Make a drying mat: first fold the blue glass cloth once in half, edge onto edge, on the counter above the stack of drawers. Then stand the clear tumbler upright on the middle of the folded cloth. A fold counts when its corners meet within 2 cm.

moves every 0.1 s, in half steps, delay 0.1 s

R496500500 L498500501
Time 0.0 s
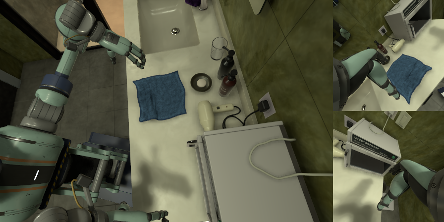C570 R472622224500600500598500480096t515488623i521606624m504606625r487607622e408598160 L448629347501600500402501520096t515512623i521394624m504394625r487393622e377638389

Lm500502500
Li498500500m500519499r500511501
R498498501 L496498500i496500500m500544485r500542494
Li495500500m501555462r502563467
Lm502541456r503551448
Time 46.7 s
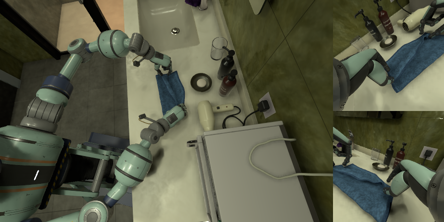C570 R495686319519584552582458539009t515530624i515565625m507543573r490540566e421650214 L478684367499599490400500502010t515471624i515435625m507457574r490460566e373654389

R500482500507506495500t500497500i500501500 L512482502t500501500i500499500
R504472500509506494500t500499500 L519472505
R500460500t500497500i500503500 L521468504t500504500i500496500
R493446499504500499500t500495500i500506500 L519468503t500507500i500493500
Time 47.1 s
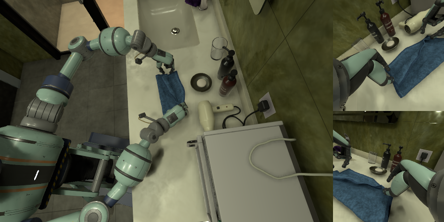C570 R497681319523580555582454534012t515527625i515566625m507543574r490540566e421651214 L482680368499599490400500503011t515472624i515435625m507456574r490460566e376651389

R485438491t500495500 L515466505499496498500t500510500i500490500
R480438482e511456474 L516462507496492495500t500511500i500489500
R474440472 L520458513493486494500t500511500i500489500
R469446465 L525458518491482493500t500511500i500489500
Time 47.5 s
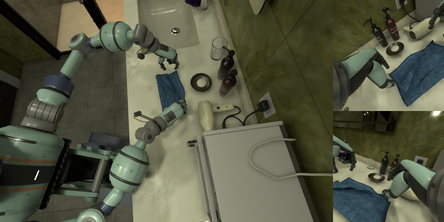C570 R494668317523580556582453533020t515522625i515571625m507543574r490540566e423644210 L486673369502599488400501498028t515483624i515423625m507456574r490460566e380646389

R465452460500500500500 L529458523490480491500t500512500i500489500
R460462456e507474443 L531462528487478490500t500512500i500489500
R463468457e503468443 L531464535487474490500t500512500i500489500
R467474461e501470454 L531468539487472488500t500511500i500490500
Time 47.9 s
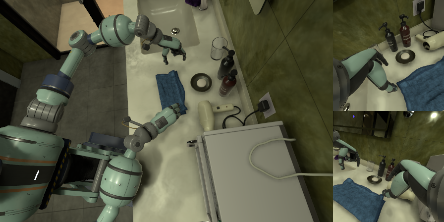C570 R488659308524579556582452533020t515522625i515571625m507543574r490540566e424638198 L494664375510598480402506482050t515497624i515409625m507456574r490460566e383642388

R469484467498500501500e500488463 L530478542485472489500t500511499i500491499
R477484475 L531478546485470489500t500509498i500491498
R484486483 L531476546486470486500t500506499
L527484545484468487500i500497499
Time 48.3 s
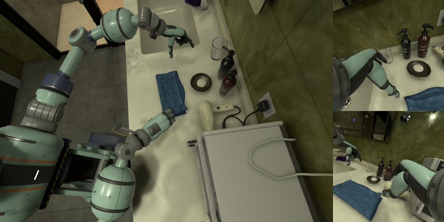C570 R483655301524580555582452533020t515522625i515571625m507543574r490540566e424633189 L502659384523594473409511461069t515510623i515396624m507456574r490460566e385638388

L527480545484468487500
L529482544484466487500
R496498501 L527484541484466487500
L528484536484468487500
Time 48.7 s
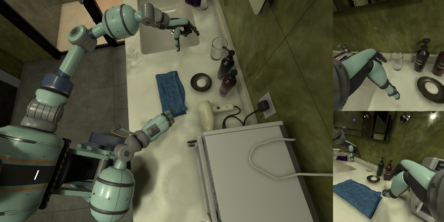C570 R482655301524580555582453533020t515522625i515571625m507543574r490540566e424633188 L509655393538587469422512439072t515512623i515395623m507456574r490460566e388634387

L526490533484468487500
L526496526484468487500
L528502521485470489500
L528506515487470488500e547470479
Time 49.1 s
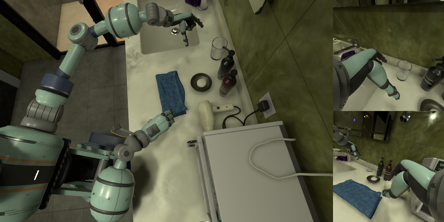C570 R482654301524580555582453533020t515522625i515571625m507543574r490540566e424633188 L516654399551580469437510423072t515512623i515395623m507456574r490460566e391630385

L523510508487470488500e541476479
L519514503487472490500e541482479
L517514500487476490500e543480478
L514514498488478492500
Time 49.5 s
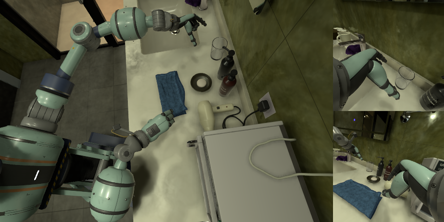C570 R482654301524580555582453533020t515522625i515571625m507543574r490540566e424633188 L523656402564572474458506410072t515512623i515395623m507456574r490460566e396628383

L509512496488478492500
L505510496491480493500
L503508497494486496500
hold
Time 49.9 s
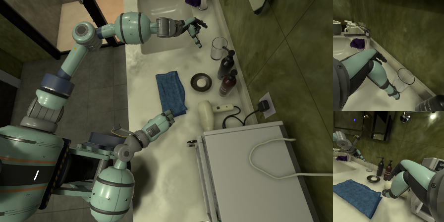C570 R482655301524580555582453533020t515522625i515571625m507543574r490540566e424633188 L526659401571567478470501405072t515512623i515395623m507456574r490460566e399626382

hold
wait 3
R496500500 L492498501
hold
hold
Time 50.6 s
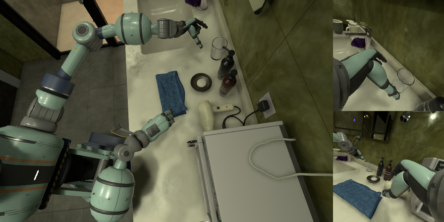C570 R482655301524580555582453533020t515522625i515571625m507543574r490540566e424633188 L527659401572566480473500404072t515512623i515395623m507456574r490460566e400626381

R496500501
R496500501
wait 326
Ri500501500
Rt515506500i500511500m499500505r500500502
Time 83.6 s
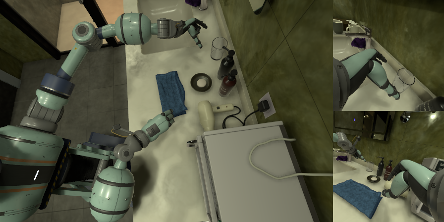C570 R482655301524580555582453533020t515522625i515571625m507543574r490540566e424633188 L527659401572566480473500404072t515512623i515395623m507456574r490460566e400626381

Rt540525492i500535496m498511532r500499516
Rt551546477i505556484m497554551r497525547
Rt536559461i509554476m498598529r493576547
Rt501561455i509534478m500597494r493597517
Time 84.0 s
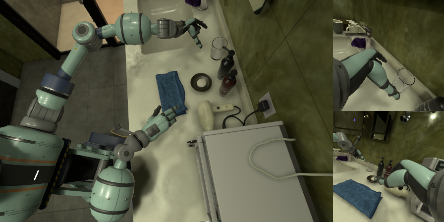C570 R482655301524580555582453533026t563554612i518617617m504573621r488549602e424633188 L527659401572566480473500404072t515512623i515395623m507456574r490460566e400626381

Rt487540470i507516486r496580483
Rt489516489i503504496m501511492r499529486
Rt496499503i498490510m500493505r500506495
Rt498485511i491460526m499457520r501476514
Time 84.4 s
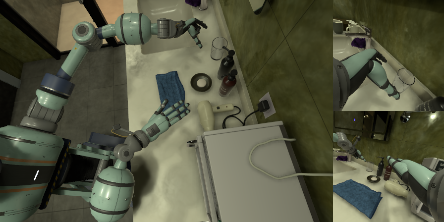C570 R482655301524580555582453533027t559602575i526640600m504648608r483639604e424633188 L527659401572566480473500404072t515512623i515395623m507456574r490460566e400626381

Rt488472513i491429526m500414502r504428510
Rt475461507i495423513m502409466r507407475
Rt465458494i499449501m503442450r506431448
Rt471460493i501477497m502482463
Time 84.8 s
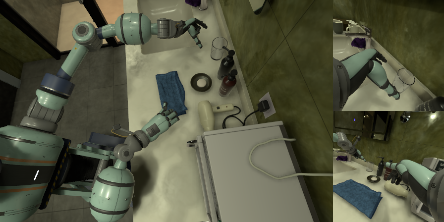C570 R482655301524580555582453533000t552587590i515567628m505551598r488551600e424633188 L527659401572566480473500404072t515512623i515395623m507456574r490460566e400626381

Rt473460492i500491498
Rt472458490i500493498r500500495
Rt474459491i499493498
Rt475459490i498494498
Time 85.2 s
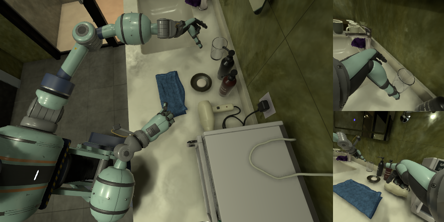C570 R482655301524580555582453533000t551587592i515561628m506544575r490540567e424633188 L527659401572566480473500404072t515512623i515395623m507456574r490460566e400626381

Rt486457485
Rt490466496i498498499
Rt494487499
Rt495496499
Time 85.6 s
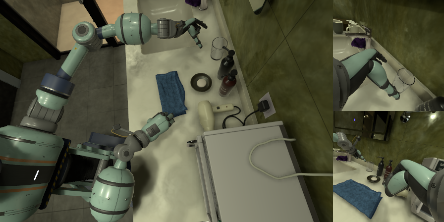C570 R482655301524580555582453533000t528547582i517550625m506544575r490540566e424633188 L527659401572566480473500404072t515512623i515395623m507456574r490460566e400626381

Rt498498498
Ri497501500
hold
Rt499500500i498501500
Rt498500500
Ri499500500
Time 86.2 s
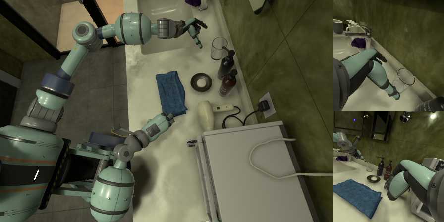C570 R482655301524580555582453533000t524544580i517548624m506544575r490540566e424633188 L527659401572566480473500404072t515512623i515395623m507456574r490460566e400626381

Rt498500500
hold
hold
Rt499500500
Ri500499500
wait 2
Ri500501500
hold
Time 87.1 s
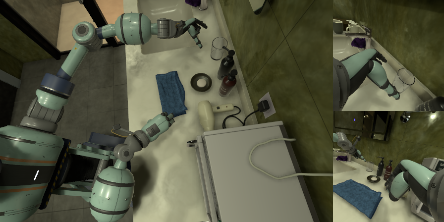C570 R482655301524580555582453533000t521544580i517547624m506544575r490540566e424633188 L527659401572566480473500404072t515512623i515395623m507456574r490460566e400626381

hold
Ri500499500
Ri500498500
Ri500499500
